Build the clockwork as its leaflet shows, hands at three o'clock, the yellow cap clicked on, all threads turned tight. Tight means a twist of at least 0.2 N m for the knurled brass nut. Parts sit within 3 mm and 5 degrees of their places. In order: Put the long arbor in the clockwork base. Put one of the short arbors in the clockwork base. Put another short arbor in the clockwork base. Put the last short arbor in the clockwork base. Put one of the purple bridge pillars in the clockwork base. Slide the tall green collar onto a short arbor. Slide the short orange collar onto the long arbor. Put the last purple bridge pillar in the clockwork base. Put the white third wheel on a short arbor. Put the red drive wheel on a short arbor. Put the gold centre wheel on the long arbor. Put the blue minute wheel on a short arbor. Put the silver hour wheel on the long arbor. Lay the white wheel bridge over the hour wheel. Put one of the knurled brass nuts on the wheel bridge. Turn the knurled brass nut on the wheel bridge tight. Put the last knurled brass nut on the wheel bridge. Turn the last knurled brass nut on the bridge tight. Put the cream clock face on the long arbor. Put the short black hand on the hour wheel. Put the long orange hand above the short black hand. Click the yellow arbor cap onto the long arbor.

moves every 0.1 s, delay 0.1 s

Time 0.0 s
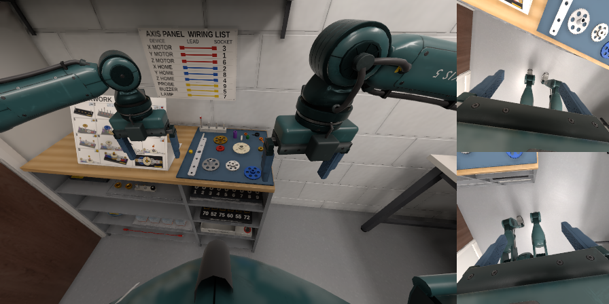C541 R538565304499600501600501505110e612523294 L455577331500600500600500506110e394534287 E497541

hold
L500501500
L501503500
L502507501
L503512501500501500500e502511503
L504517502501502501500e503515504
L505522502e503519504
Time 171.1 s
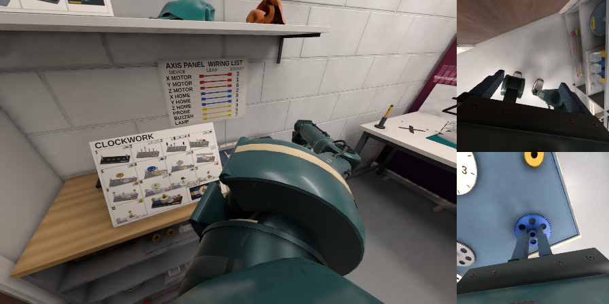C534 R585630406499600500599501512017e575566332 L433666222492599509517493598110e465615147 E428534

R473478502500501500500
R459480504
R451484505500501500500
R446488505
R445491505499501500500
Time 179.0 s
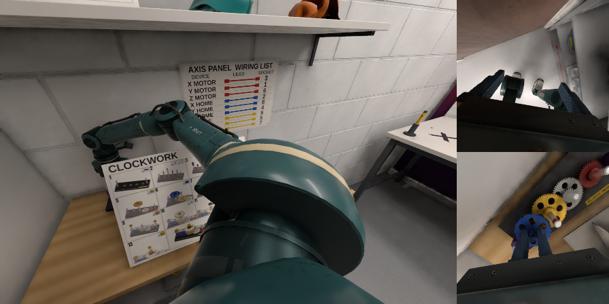C534 R401619361499600500599501485017e472544347 L433666222492599509517493598110e465615147 E428534

R499509500
hold
hold
R500501500500500500514
hold
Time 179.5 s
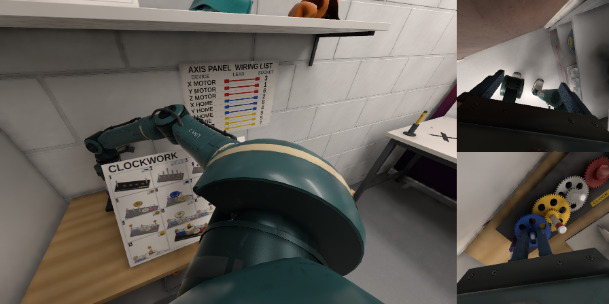C534 R400622361499600500599501485017e471546347 L433666222492599509517493598110e465615147 E428534

hold
R501501500
R501499500e499495500
R501492500
R499482500
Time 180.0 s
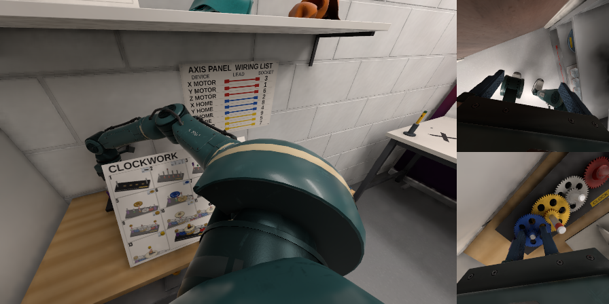C534 R401623361499600500599501485031e472546347 L433666222492599509517493598110e465615147 E428534

R499473500
R500467500
R503463501
R509462504
R523471509
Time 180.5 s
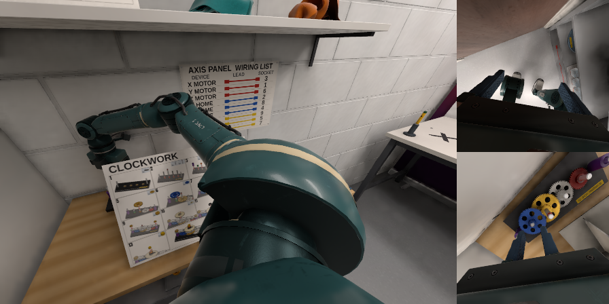C534 R401609361499600500599501485031e474539348 L433666222492599509517493598110e465615147 E428534

R537482515e537487519
R546491519e545491520
R550494521e548497519
R551496521e550501516
R552497521
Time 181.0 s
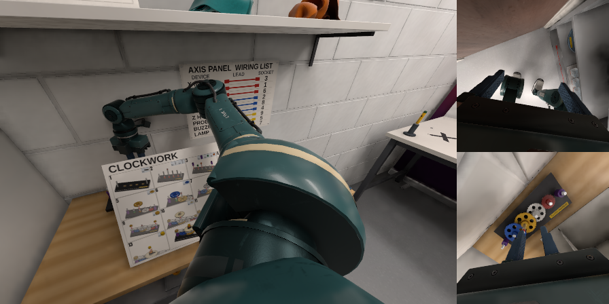C534 R422599370499600500599501485031e494533357 L433666222492599509517493598110e465615147 E428534

R551497520
R552497521
R551497521
R551497521
R550497521
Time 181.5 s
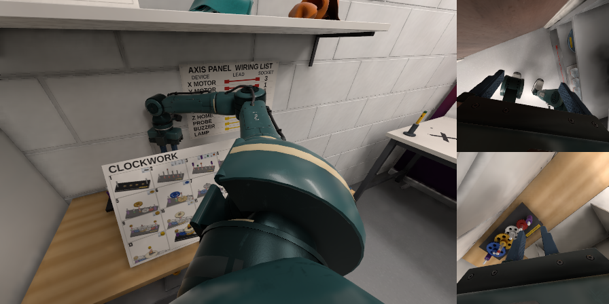C534 R449598381498600500599502485031e520538361 L433666222492599509517493598110e465615147 E428534

R551497521
R551497521
R552498521
R551499521e531519489
R552499521e528521488
